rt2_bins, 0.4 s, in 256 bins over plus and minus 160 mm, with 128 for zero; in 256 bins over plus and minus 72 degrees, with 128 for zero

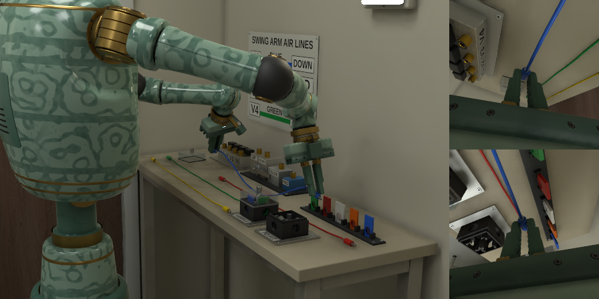R 487 -333 85, 3 -31 -95, 97 -20 10, 11. L 537 243 76, 9 48 -87, -99 -5 -13, 11. Base. Camera -466 -1481 507, 51 84 -21, 86 -52 1

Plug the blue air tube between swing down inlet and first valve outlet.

0 139 190 162 155 113 110 255 134 146 152 99 115 149 255 128 128 128
